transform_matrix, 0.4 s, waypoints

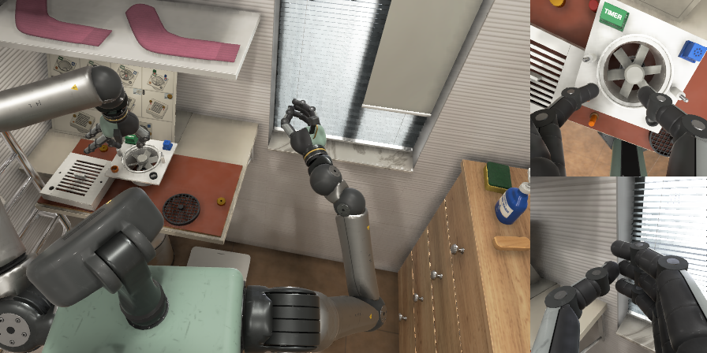R 636 -261 230, 95 30 10, 30 -95 7, 0, tips 0 -8 144, 23 2 146, 0 7 147, -23 2 146. L 567 191 148, 23 9 -97, 14 -99 -6, 39, tips 0 29 145, 23 -103 129, 0 -28 146, -23 -103 129. Base. Camera -184 -181 944, 63 -1 -77, 2 -100 2
right matrix: -0.117 0.298 0.947 0.636 0.041 -0.952 0.304 -0.261 0.992 0.075 0.099 0.230; gripper: 0.000; thumb: 0.000 -0.008 0.144; index: 0.023 0.002 0.146; middle: 0.000 0.007 0.147; ring: -0.023 0.002 0.146
left matrix: 0.963 0.138 0.233 0.567 0.121 -0.989 0.087 0.191 0.242 -0.056 -0.969 0.148; gripper: 0.039; thumb: 0.000 0.029 0.145; index: 0.023 -0.103 0.129; middle: 0.000 -0.028 0.146; ring: -0.023 -0.103 0.129
base: 0.000 0.000 0.000

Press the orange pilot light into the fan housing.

right matrix: -0.118 0.297 0.947 0.635 0.042 -0.952 0.304 -0.261 0.992 0.075 0.100 0.230; thumb: 0.000 -0.005 0.144; middle: 0.000 0.003 0.146
left matrix: 0.860 0.498 0.108 0.484 0.486 -0.866 0.122 0.223 0.154 -0.052 -0.987 0.120; thumb: 0.000 0.029 0.144
